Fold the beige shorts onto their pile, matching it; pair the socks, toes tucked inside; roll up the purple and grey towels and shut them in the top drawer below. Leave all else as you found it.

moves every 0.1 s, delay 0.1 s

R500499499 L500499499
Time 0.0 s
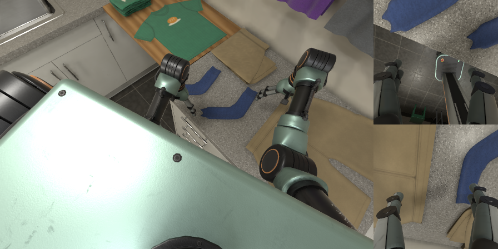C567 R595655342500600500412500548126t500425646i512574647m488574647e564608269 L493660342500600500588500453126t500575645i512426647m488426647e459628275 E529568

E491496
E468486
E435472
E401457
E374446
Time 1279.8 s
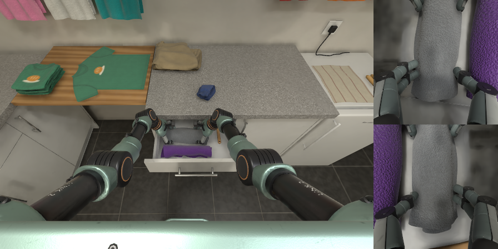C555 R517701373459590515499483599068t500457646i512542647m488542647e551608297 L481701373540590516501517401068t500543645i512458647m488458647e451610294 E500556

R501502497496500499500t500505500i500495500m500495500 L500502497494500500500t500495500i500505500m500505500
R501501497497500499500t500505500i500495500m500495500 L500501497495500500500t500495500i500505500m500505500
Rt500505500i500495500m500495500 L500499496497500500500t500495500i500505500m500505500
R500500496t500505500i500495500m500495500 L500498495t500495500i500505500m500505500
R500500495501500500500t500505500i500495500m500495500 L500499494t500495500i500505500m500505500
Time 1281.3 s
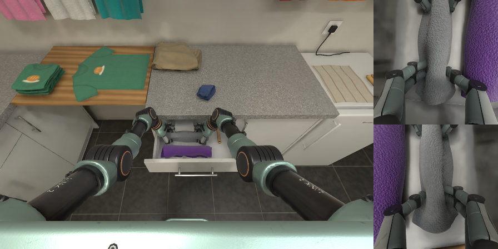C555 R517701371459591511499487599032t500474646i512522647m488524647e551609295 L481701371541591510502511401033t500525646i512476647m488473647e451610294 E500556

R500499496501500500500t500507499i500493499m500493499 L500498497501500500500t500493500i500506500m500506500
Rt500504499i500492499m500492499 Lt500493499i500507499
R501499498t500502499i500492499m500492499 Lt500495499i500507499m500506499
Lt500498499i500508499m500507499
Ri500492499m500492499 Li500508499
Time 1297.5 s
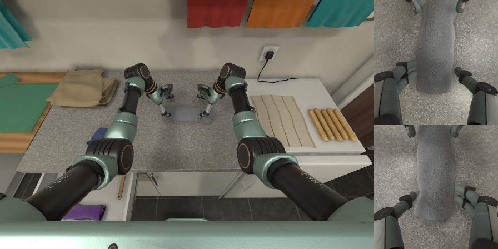C555 R518654383455589506499493600074t500453645i512545647m488545647e552604300 L482654383545589507501507400074t500546646i512455647m488454646e452605299 E500556

R500495498
hold
hold
hold
B501500500
B508500500
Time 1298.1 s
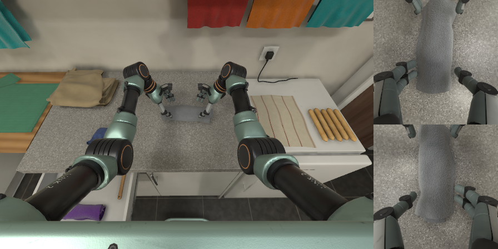C555 R518653383455589506499493600074t500453645i512545647m488545647e552604300 L482653383545589507501507400074t500546646i512455647m488454646e452605299 E500556

B520500501
B530501502
B532501502
R500502503499500500500 B523500501
hold
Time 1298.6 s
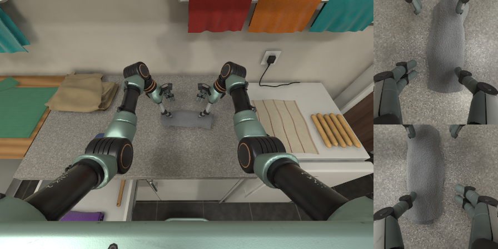C555 R518654383455589505499494600074t500453645i512545647m488545647e552603298 L482654382545589506501506400074t500546646i512455647m488454646e452604297 E500556

hold
hold
hold
hold
hold
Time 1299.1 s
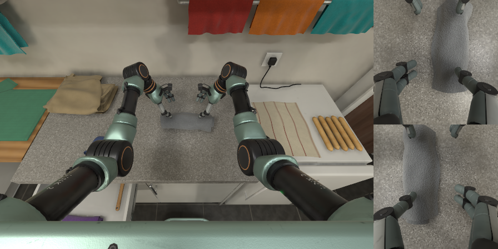C555 R518653384455589506499493600074t500453645i512545647m488545647e552604302 L482653384545589507501507400074t500546646i512455647m488454646e452605301 E500556

hold
hold
hold
hold
Rt500504500i500497500m500497500 L500499498t500498500i500503500m500504500
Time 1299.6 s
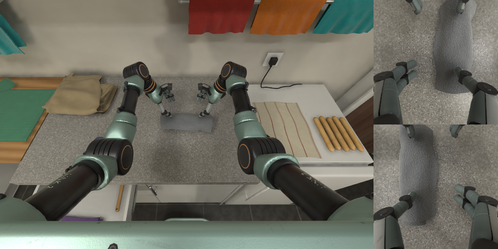C555 R518653383455589505499494600074t500453645i512545647m488545647e552604300 L482653383545589507501507400074t500546646i512455647m488454646e452605299 E500556

R500501500499500500500t500512500i500489500m500488500 L500501501499500500500t500490500i500511500m500512500
R501501501t500512501i500488500 L500501501t500490500i500512500m500512501
R501501500499500500500t500512500i500488500m500488500 L500500500499500500500t500489500i500512500m500512501
R501500499499500500500t500508500i500492500 L501500499499500500500t500488500i500512500m500512500
R501500498498500500500t500504499i500497499m500496499 L501500499498500500500t500497499i500502499m500502499
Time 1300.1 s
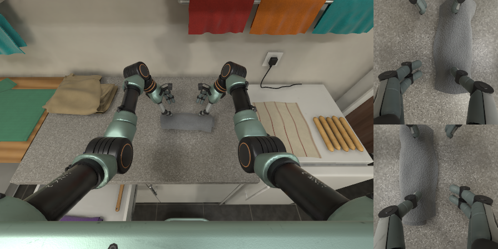C555 R518654383455589504499495600048t500467646i512532647m488532647e552603301 L482654383545589505501505400050t500535646i512468647m488468647e451604300 E500556

Rt500503500i500497500m500497500 Lt500493499i500506499m500506499
R501500499499500500500t500502500i500498500 L500501499499500500500t500498500i500501500m500501500
R501501499499500500500t500506499i500495499m500496499 L500501499499500500500t500494499i500504499m500505499
R500501499499500500500t500501500i500499500m500499500 L501500500498500500500t500498500i500502500m500502500
R500501499498500500500t500504499i500496499m500496499 L501500500t500497500i500502500m500503500
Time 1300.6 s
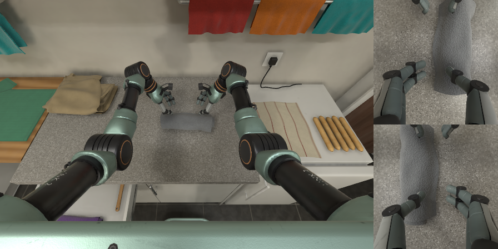C555 R519655384455589502499498600037t500473645i512527646m488527646e553601303 L483655383545589503501502400035t500526645i512474646m488474646e451602302 E500556

R501500499t500500501i500498501m500498501 L501501499499501500500t500500501m500500501
R501500499499500500500t500502500i500498500m500498500 L501501498499501500500t500497500i500502500m500502500
R501500498499500500500t500499501 L501500499498500500500t500501500i500500501m500499500
R501500499
R501500499499501500500 Lm500499500
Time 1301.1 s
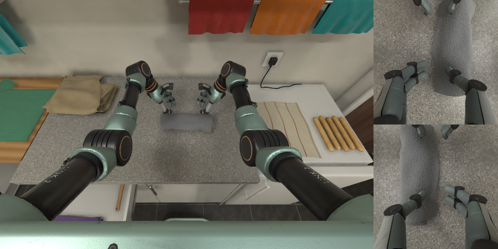C555 R519655384455589499499500600034t500474645i512525646m488525646e553600304 L483656384545589500501499400033t500525645i512475647m488476646e451599304 E500556

hold
R500498498500500500500
L500499498
R500499498
hold
R500500499 L500501499
R500502499 L500503499
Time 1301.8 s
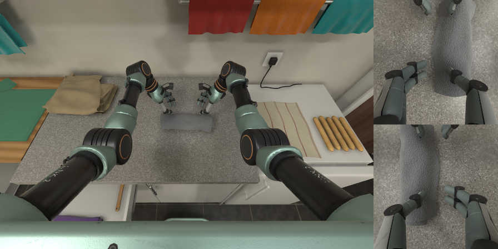C555 R519656384455589499499501600034t500474646i512525646m488525646e553599305 L483656384545589500501499400034t500526645i512475647m488475647e451599304 E500556

R500505498 L500504498
R500506498 L500505498500500500500
R500506498 L500506498
R500506499 L499506499
R501507499499500500500 L499507499
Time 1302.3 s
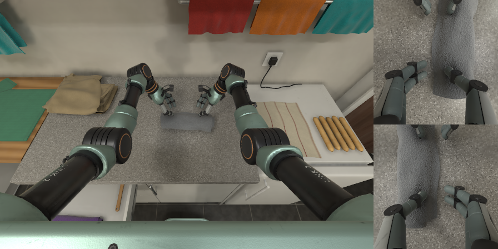C555 R519659384455589499499501600034t500474646i512525646m488525646e553599305 L483659384545589499501499400034t500526645i512475647m488475647e451598305 E500556

R501506499 L500507499499500500500
R500506499 L500506499
R500506500 L500505500
R500505499 L500505499
R500504499 L500504499
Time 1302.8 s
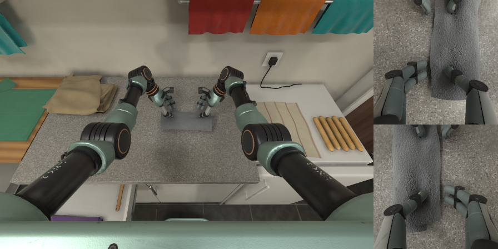C555 R519663385455589498499502600034t500474646i512525646m488525646e554596308 L483663384545589498501498400035t500527645i512475647m488475647e451595307 E500556

Lt500499500
hold
hold
R500502499497500500500 L500502500498500500500
R500502499495500500500 L500502499496500500500
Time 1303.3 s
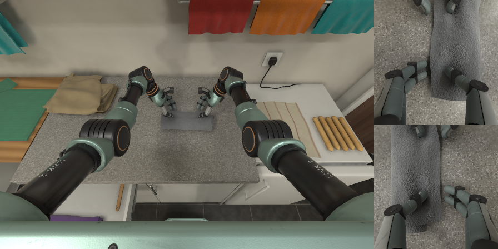C555 R519663385454589496499504600033t500474645i512525646m488525646e554593310 L483663385546589497501496400035t500527645i512475647m488475647e451592310 E500556

R500501499496500500500t500499500 L500502499496500500500
R500500498497500500500e501465517 L500501498t500499501e500464518
Re500473512 L499500497499500501500e500475510
hold
Lt500498500
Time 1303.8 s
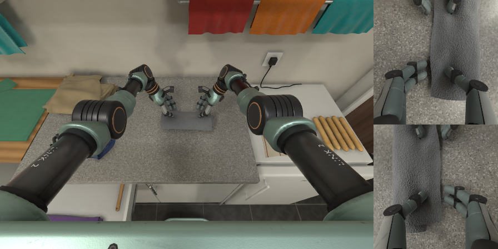C555 R519663385454589492499509600033t500474645i512525646m488524646e554579317 L483663385546589493501491400035t500527646i512475647m488475646e450579316 E500556

Rm500501501
R500499496500500499500
Rt500503501i500496501m500497501 Lt500494499i500505499m500504500
R500500495499500500500t500504500i500496500m500496500e500508496 L500500496500500500500i500506499m500505500e500509496
R501500493498500500500t500505500i500495500m500495500e500514494 L500500494499500500500t500494500i500506500e500515493
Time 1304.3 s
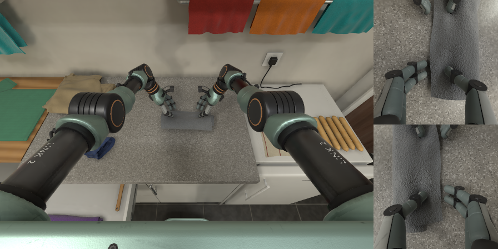C555 R519663385455589492500509600031t500475646i512523647m488524647e554579317 L483663385545589493501491400030t500524646i512477647m488477646e450580316 E500556

R501500492498500500500t500505500i500494500m500495500e500512495 L500500493499500500500t500495500i500505500m500505500
R500499492t500505500m500495500e500509497 L500499493499500500500t500495500i500505500m500505500
Rt500505500i500495500m500495500e500513494 L500499493t500495500i500505500m500505500e500514493
R500499494t500505500i500494500m500495500 L500499494501500500500t500495500i500505500m500505500e501526487
R499499494503500500500t500505500i500494500m500495500 L500500494504500500500t500495500i500505500m500505500e501533481
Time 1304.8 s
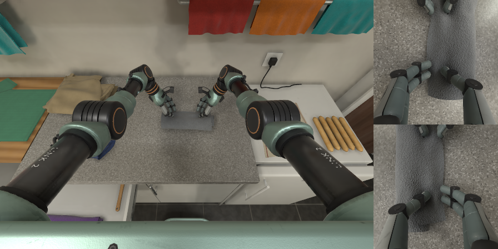C555 R519664384455589490500511599017t500482645i512516647m488517646e554587313 L483663383546589491501489401015t500517645i512485647m488484647e450589311 E500556

R500498493506500500500t500505500i500494500m500495500 L500498493507500500500t500495500i500505500m500505500
R500497492509500500500t500505500i500494500m500495500 L500498492509500500500t500495500i500505500m500505500
R500497492511500500500t500505500i500494500m500495500 L500498492511500500500t500495500i500505500m500506500
R500497494512500500500t500505500i500494500m500495500 L500498493512500500500t500495500i500506500
R500498495512499500500t500505500i500494500m500495500 L500499494512500500500t500494500i500506500m500507499
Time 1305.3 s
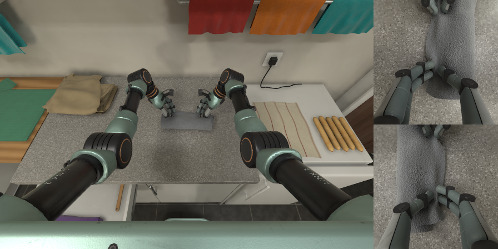C555 R519663381455589503500497600003t500489646i512508647m488510647e553606299 L483663381545589504501504400002t500510646i512491647m488489647e452607297 E500556

R500498496509499500500t500506500i500493500m500494500 L500498497509500500500t500495500i500506500m500506500
R500499497506500500500t500507499i500494499m500493499 L500499498506500500500t500494499i500506499m500507499
R500499499t500502499m500492499 Lt500493499m500508499
Rt500506497i500493497m500494497 Lt500494497i500505498m500507497
Rt500512494i500491495m500489495 Lt500487494i500510496m500512495
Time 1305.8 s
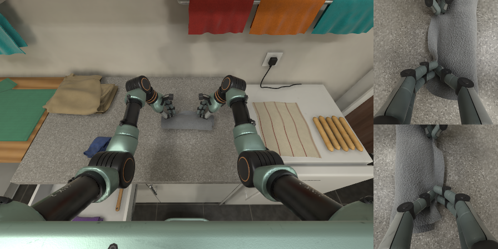C555 R519662381455588513499485599000t500491647i512502648m488508649e552610294 L483662381545588515501516401000t500507647i512497647m488491649e452611292 E500556

Rt500518491i500487494m500486493 Lt500482491i500513494m500517492
Rt500519491i500488494m500484493 Lt500481490i500513494m500518492
Li500512494
R500498499t500518491 L500498498
R500496499 L500496499
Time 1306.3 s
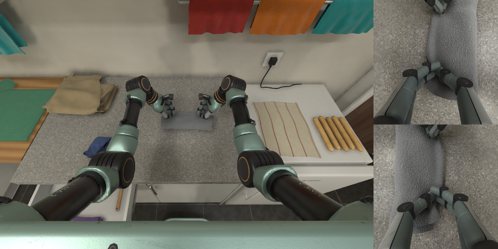C555 R519662381455588512499486599000t500493646i512498646m488508648e552611294 L483662381545588514501516401000t500506646i512501646m488492649e452611292 E500556

R500493499 L500493499
R500491499 L500491499
R500490498501500500500 L500490498501500500500
R500490497502500501500 L500490497
R500490496502500501500 L501490496502500499500
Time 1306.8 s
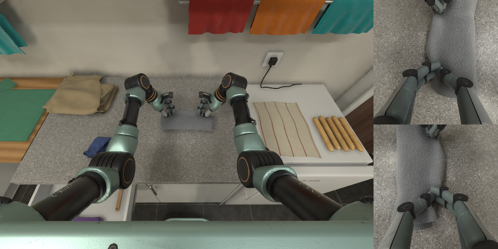C555 R519658381454588514499484599000t500493646i512498646m488508648e552611293 L483658380545588515501516401000t500506646i512501646m488492649e453612291 E500556

R500490496502500501500 L501490496
R499490496502500501500 L500491496502501499500
R500491496 L500491496
R500492496501500500500 L500492496501500499500
R500494497501500500500 L500493497501500499500
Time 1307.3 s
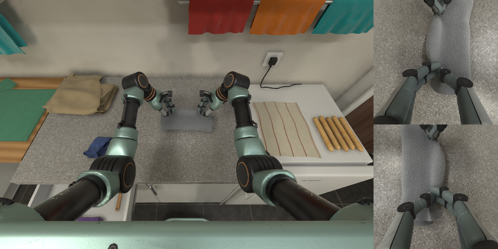C555 R519654379453587516499481598000t500493646i512498646m488508648e552613291 L483654379547587518501520402000t500506646i512501646m488492649e453613289 E500556

R500496498 L500496497501500500500
hold
R500498499
L500499499
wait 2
R500497497501500501500 L500496497500500499500
